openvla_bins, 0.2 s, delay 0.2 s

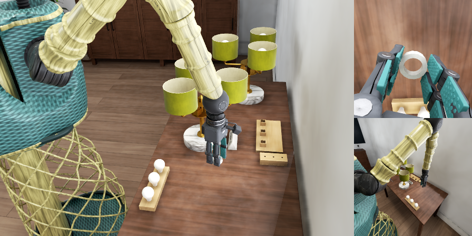R 143 139 1198, 8 84 53, -52 49 -70, 39. Base. Camera 937, -7 -84 -53

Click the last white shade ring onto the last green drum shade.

117 93 129 128 128 128 65 128 128 128
